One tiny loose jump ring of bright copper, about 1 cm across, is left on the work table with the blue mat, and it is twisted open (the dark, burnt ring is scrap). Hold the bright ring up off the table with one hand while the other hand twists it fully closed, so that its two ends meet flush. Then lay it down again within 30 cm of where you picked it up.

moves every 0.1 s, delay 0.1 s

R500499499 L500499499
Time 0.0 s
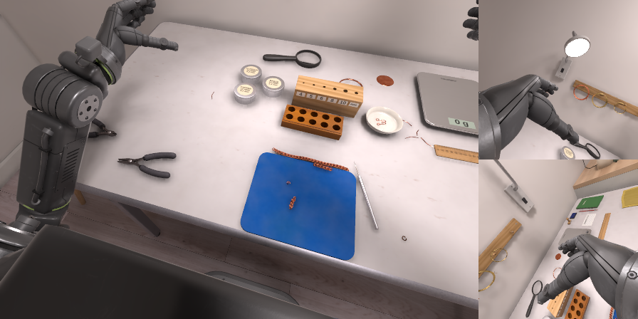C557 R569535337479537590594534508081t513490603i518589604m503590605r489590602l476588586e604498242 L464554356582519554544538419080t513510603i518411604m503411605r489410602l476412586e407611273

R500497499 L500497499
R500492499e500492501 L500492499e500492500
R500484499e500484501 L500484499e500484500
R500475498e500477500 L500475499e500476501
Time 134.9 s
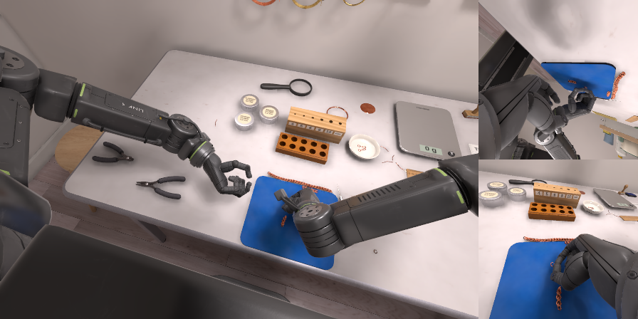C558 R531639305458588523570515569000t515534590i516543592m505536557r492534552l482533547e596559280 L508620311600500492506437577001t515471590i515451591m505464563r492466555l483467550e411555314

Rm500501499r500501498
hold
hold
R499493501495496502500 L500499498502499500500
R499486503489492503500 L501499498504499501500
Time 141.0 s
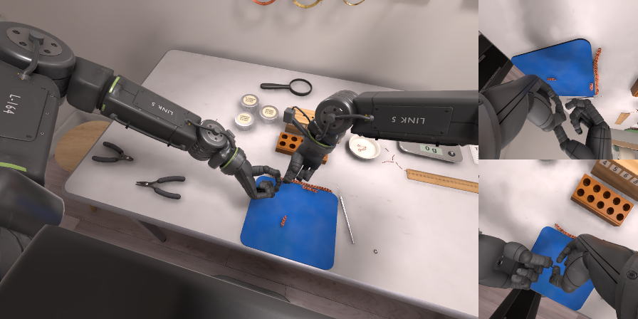C558 R526621309451557434520581555001t514529591i515550592m506537562r492534555l483533550e596545281 L525621310600507498507418557000t515466590i516457592m505463556r492465550l482466546e424553320

R502498499
R504497499500501501500
R505498499501507505500
R506499498501513509500
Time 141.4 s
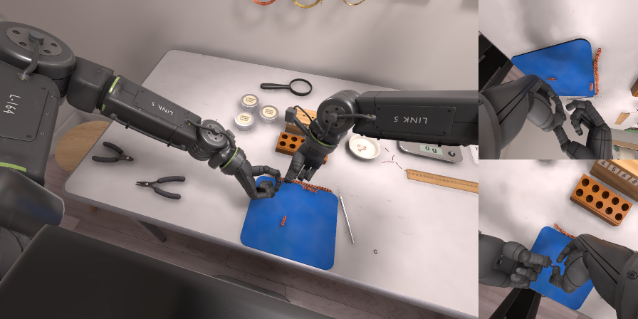C558 R527621309449557435520581555001t514529591i515550592m506537562r492534555l483533550e598545279 L525621310600507498507418557000t515466590i516457592m505463556r492466550l482466546e424553320

R505500498502518512500e523507481
R505500497502519513500e524508479
R503500496502519513500e522508480
R502501496502519513500
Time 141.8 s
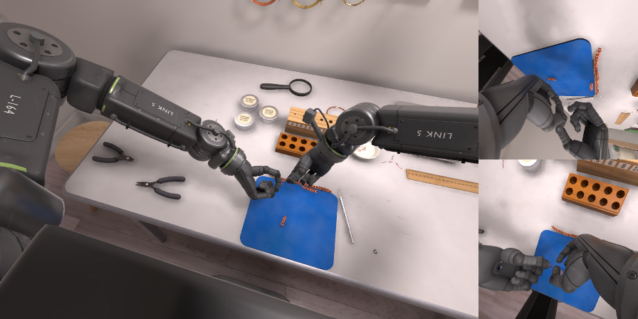C557 R528619307429549450519583553001t514529591i515550592m506537562r492534555l483533550e607546271 L525620308600507498507418557000t515466590i516457592m505463556r492466550l482466546e424551318

R501501496502520513500
R501500496502520514500
R501501495502520514500
R500501495502519513500
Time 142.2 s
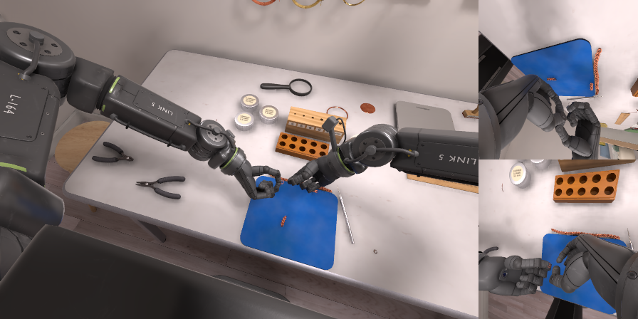C558 R528621309412537470518585550001t514529591i515550592m506537562r492534555l483533550e613551265 L525621310600507498507418557000t515466590i516457592m505463556r492466550l482466546e424553320

R499501496502519513500
R498501496502519513500
R498501497502520513500
R498501497502520513500e506508489
